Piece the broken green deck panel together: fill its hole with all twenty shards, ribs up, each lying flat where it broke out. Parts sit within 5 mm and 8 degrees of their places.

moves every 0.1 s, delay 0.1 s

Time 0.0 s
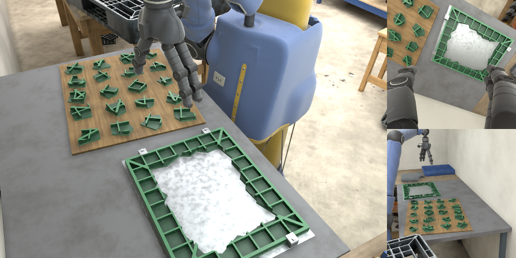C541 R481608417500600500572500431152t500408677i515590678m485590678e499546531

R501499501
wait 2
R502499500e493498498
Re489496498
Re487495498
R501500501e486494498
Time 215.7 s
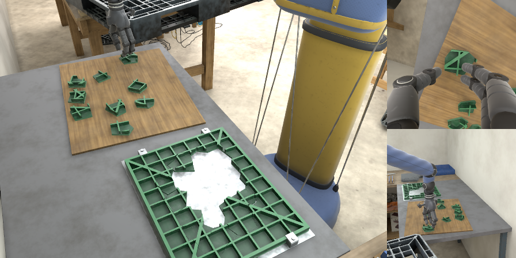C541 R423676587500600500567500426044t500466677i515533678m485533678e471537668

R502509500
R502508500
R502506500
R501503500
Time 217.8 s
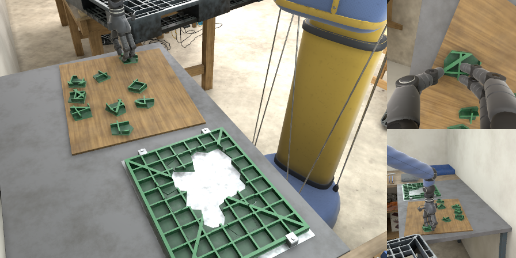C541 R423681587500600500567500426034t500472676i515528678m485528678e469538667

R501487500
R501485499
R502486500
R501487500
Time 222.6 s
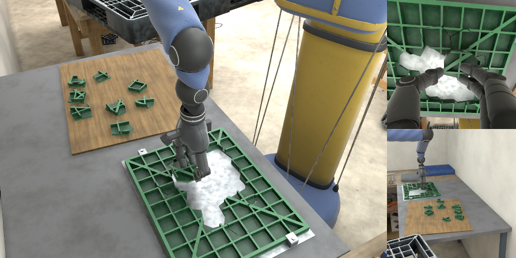C541 R498674409500600501456499590034t500472676i515528678m485528678e456541496

R501505501
hold
R502500500
hold
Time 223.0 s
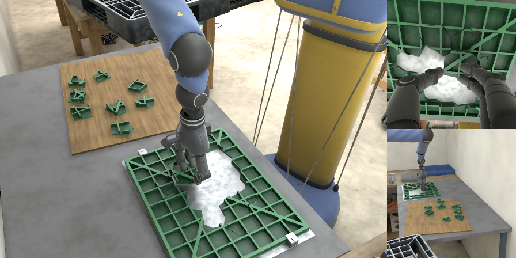C541 R498677409500600501455499589034t500472676i515528678m485528678e457542495

hold
hold
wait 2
R501499501
hold
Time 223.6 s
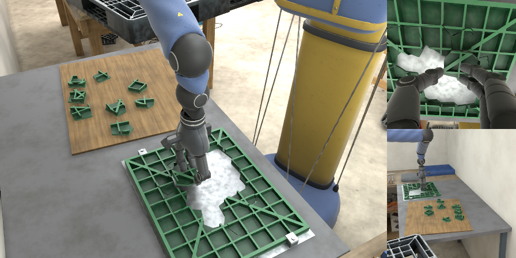C541 R498677409500600501455500589034t500472676i515528678m485528678e457543495

hold
R501498500
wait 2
R501500500501501501500
R501500499
R502501499
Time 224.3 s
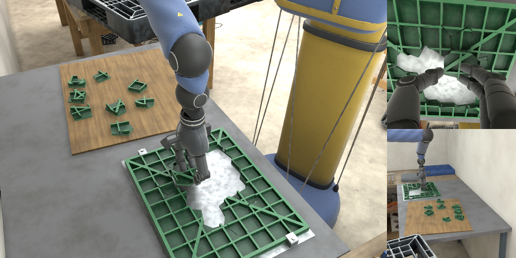C541 R497677409500600501456499590034t500472676i515528678m485528678e457543495

R502502500
R501503500
R501502500
R502501500
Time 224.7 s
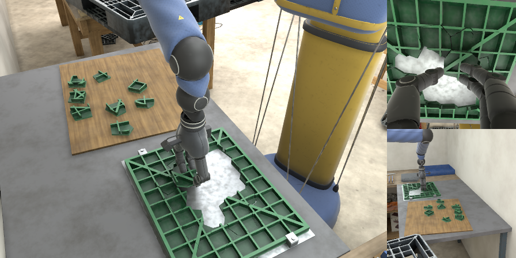C541 R497678409499600502456498590034t500472676i515528678m485528678e457544494

R502500500
R501500500
hold
hold
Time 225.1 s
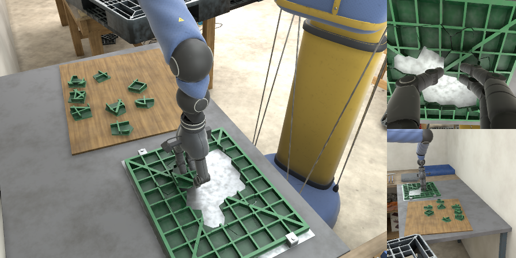C541 R497679409499600501456498590034t500472676i515528678m485528678e457544494

hold
R502500500500500501500
R502502500500499502500
R502503500
R501504500
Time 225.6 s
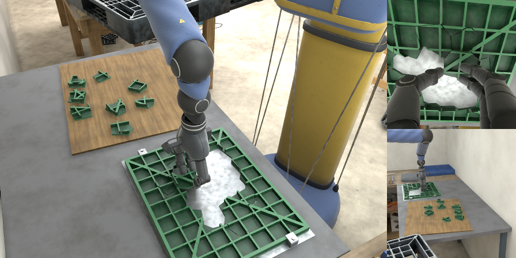C541 R497680409498600501455498589034t500472676i515528678m485528678e458544494

R501505500
R501505501
R501503501
R500501501
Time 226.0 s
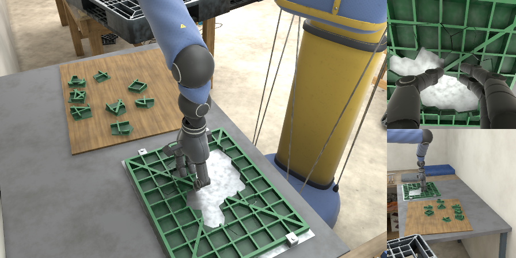C541 R497683409498600502455498589034t500472676i515528678m485528678e458546493

hold
R499499501
hold
hold
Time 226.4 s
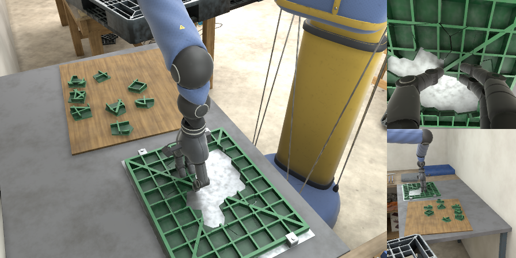C541 R497683409498600502455498589034t500472676i515528678m485528678e458546494

Rt500507498i500494498m500494498
Rt500502500i500498500m500498500
Rt500499500i500501500m500501500
Rt500498500i500502500m500502500
Rt500497500i500504500m500504500
hold
Rt500498500m500504500
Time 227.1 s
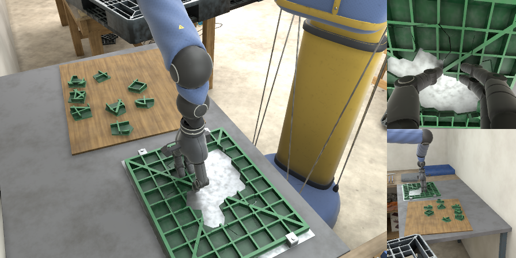C541 R496683409498600501455498589039t500468677i515530678m485529678e458546494

hold
Rm500503500
R502498500
R501497500
R501494500
